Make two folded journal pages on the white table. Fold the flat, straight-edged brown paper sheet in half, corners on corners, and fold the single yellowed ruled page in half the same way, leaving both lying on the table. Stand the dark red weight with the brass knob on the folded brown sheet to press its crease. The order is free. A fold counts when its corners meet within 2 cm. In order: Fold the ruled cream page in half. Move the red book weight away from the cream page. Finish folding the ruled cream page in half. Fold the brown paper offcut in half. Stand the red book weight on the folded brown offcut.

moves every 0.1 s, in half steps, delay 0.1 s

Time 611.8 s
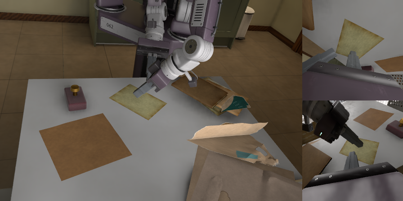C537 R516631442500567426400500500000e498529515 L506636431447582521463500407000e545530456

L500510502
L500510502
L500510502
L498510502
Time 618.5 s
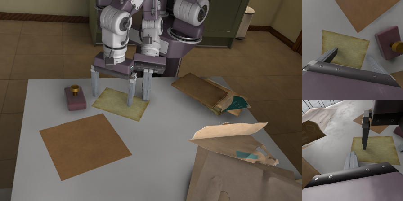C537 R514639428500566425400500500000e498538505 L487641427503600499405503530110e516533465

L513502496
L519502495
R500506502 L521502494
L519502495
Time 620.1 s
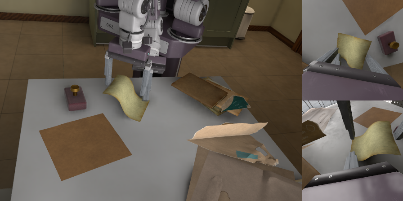C537 R514639428500566425400500500000e498538505 L496626424500600500404501530090e525525470

L489490504500500500460
L485494505
L483496507500500500490
L481496507500500500490
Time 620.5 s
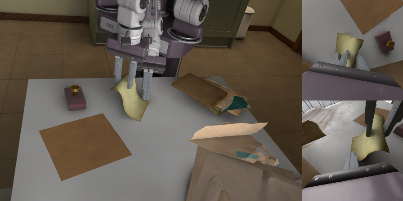C537 R514639428500566425400500500000e498538505 L494623424500600500404500530030e525524471

L481498507500500500490
L487500504500500500490
L494498501500500500493
L498496500500500502494
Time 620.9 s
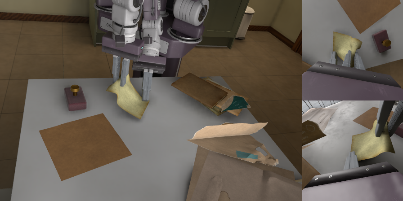C537 R514639428500566425400500500000e498538505 L491623425500600500405500530012e523525471

hold
L498496500
L498496500500500500500
hold
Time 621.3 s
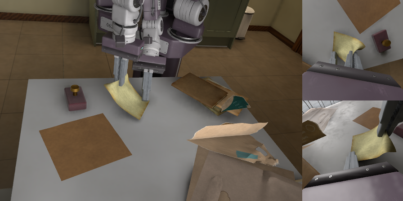C537 R514639428500566425400500500000e498538505 L491623425500600500405500530004e524525471

hold
L504496497501500508500
L511494494505500517500
L519494495509500527495
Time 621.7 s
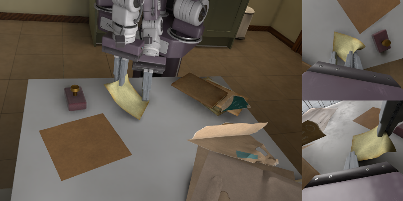C537 R514639428500566425400500500000e498538505 L491623425498600501405498530004e524525471

L525496494510500533500
L525498494512500534500
L523500494512500532500
L515504495512500532500
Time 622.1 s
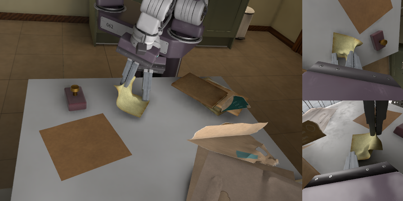C537 R514639428500566425400500500000e498538505 L496622424476597507408475529001e533523468

L510508498510500535500
L506510499510500535500
L504512499510500535500
L500514500512502534500
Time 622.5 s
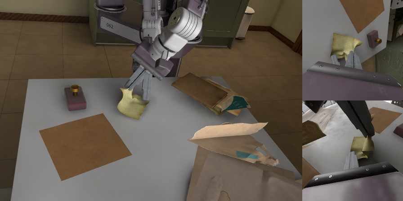C537 R514639428500566425400500500000e498538505 L498624423453587515417451526001e540526462

L500518502512502534500
L504528499510500535500
L508538499510498533500
L508540499508500525500
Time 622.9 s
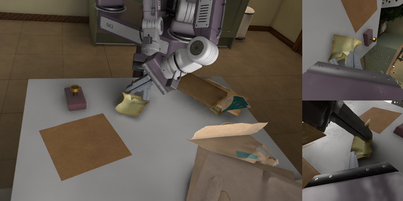C537 R514639428500566425400500500000e498538505 L499628422432570522433429521001e547535452

L506534499505500517500
L500518502
L501506504500500502500
hold
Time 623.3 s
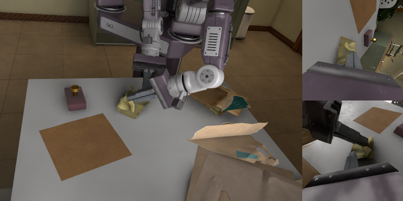C537 R514639428500566425400500500000e498538505 L500634422422558524444419518001e552544445

hold
L498486502499500494500
L496474503498502488500
L495462505495502481500
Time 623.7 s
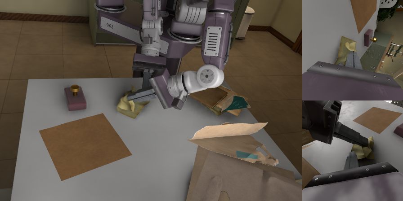C537 R514639428500566425400500500000e498538505 L500634422423559524443420518001e551543446

L491460506492500475500
L489466506491500471500
L489476506491502469500
L487482504490502467500
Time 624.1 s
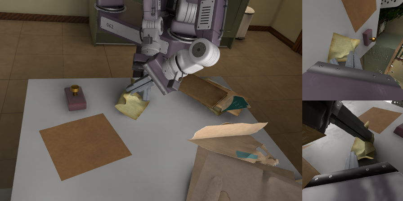C537 R514639428500566425400500500000e498538505 L499626423435573521430432522001e546532454

L487486504490500467500
L485488505488500468500
L483492505488500468500
L485496505488500468500
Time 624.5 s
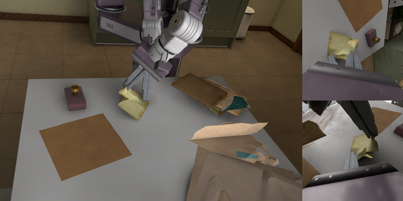C537 R514639428500566425400500500000e498538505 L496623424455588515416452527001e539525463

L487498504488500468500
L487498504490500467500
L485500505490500467500
L485502505488500468500
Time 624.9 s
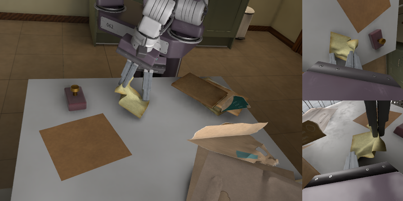C537 R514639428500566425400500500000e498538505 L493623425478597508407477530001e531524468

L485502505488498468500
L483502505488498468500
L483502505489500469500
L485500505492500475500
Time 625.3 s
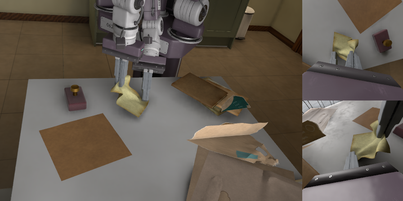C537 R514639428500566425400499500000e498538505 L491624425503600500405503530001e522526470

L489498504493500483500
L492496503496500490500
hold
hold
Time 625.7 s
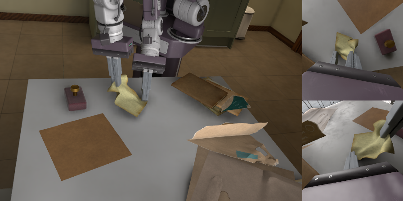C537 R513639428500566425400499500000e498538505 L489625426517598495406518530001e516529471

hold
L498500500
L498504500500498500510
L504508499500498498500
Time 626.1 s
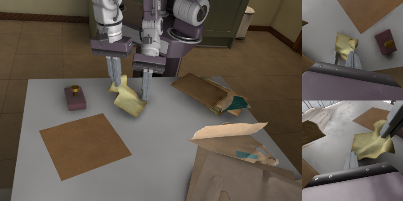C537 R514639428500566425400499500000e498538505 L489625426518598495406519530001e516529471

L510510498497500494523
L514510498499500492500
L512510500499500494515
L510508498
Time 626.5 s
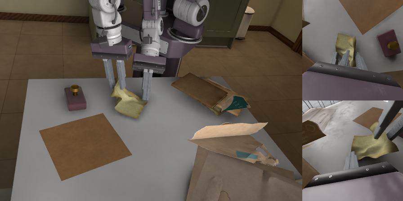C537 R514639428500566425400500500000e498538505 L490627425522597493407523529038e515530470

L510504498500500500515
L510502498
L510500498
hold
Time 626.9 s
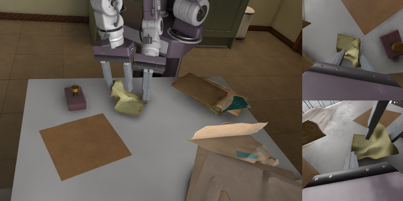C537 R514639428500566425400500500000e498538505 L492628425522597493407523529054e515531470

hold
hold
R501498506 L498480500501500504500
R502488510 L496462501504500511495
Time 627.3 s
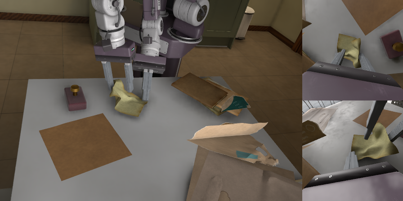C537 R514639428500566425400500500000e498538505 L493628424522597493407523529054e515530469

R505480517 L500454498508500521500
R509476527 L505458495509500527487
R509480531 L513470494509500531500
R508482533504500497500 L517484493512500532490
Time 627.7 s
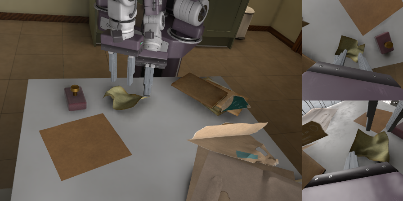C537 R515635432500567426400500499000e498535508 L493619423506600498405506530041e522525471

R489484542517500491500 L517498493512500534500
R470484552532498484513 L517506493510500535490
R461484554541496479500 L517512495510500533500
R456486550543496476525 L517516495512500532490
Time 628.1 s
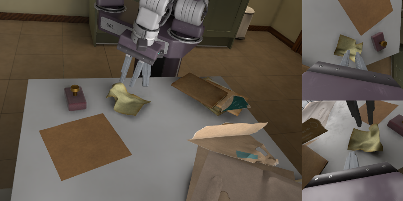C537 R512632441507577437400508499009e492527513 L497619421480598506407479529021e532523469

R454486540538498471500 L517520495512500532500
R454486530535502466513 L519522493510500535496
R450490519530502462500 L525530492510500535500
R448490505526502461512 L533538490510500533495
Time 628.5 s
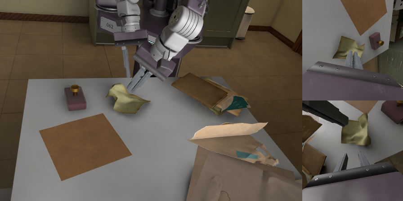C537 R503629448526588459405530504038e478521517 L501624420456589514415454526005e540526462

R446490491521502460500 L535546490510500533500
R444492481517502458500 L533550492509500531500
R442492471511500456500 L522540496505500519500
R444490467504498455500 L508526501
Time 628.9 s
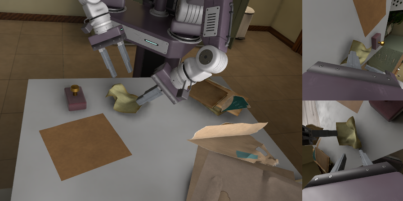C537 R491627445551581472418556511050e464525510 L509634417437575520428434522000e550536450

R451490474499496462500 L498520502
R464492480498496474500 L499518504
R484496489496498487500 L501516504
L502512502
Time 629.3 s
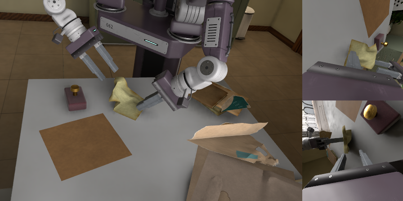C537 R482626439570567474433574509050e450536501 L509639417436575520429433522000e551541447

hold
hold
hold
hold
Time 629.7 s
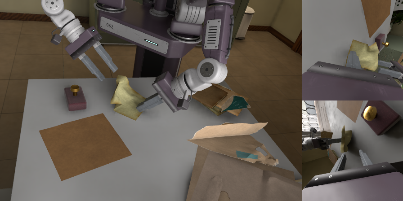C537 R482626439570566473434575509050e449537501 L509640417436574520429433522000e551542447

hold
hold
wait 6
R503492493501502496496
R505486483502506489489
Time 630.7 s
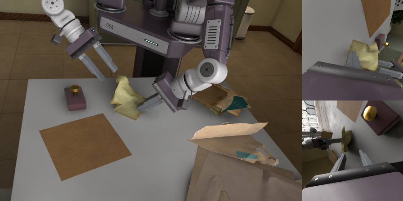C537 R482626439571566473434575509050e449537501 L509640417436574520429433522000e551542447

R510480474501508484500
R513478467501512482495
R517482467501512482500
R523488468501510484500
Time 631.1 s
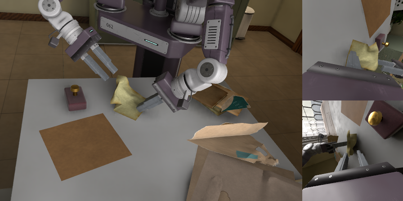C537 R484622433576558469444581514034e449540499 L509640417436574520429433522000e551542447

R528502477500506490500
R530512485
R527516489
R523512492
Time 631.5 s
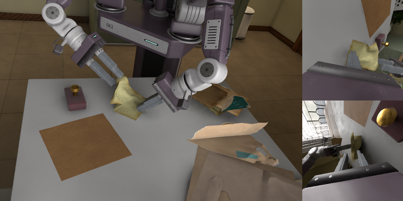C537 R490623428578553467449585517034e450543496 L509640417436574520429433522000e551542447

R515510495
R510506498
hold
hold
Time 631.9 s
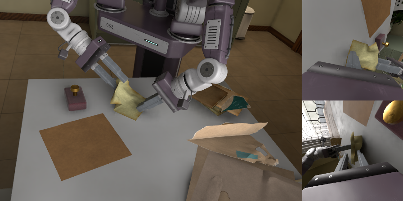C537 R494625427578553467449585516034e452545494 L509640417436574520429433522000e551542447

hold
R500492502
R502486502498500498496
R500484502
R496486503500500500486
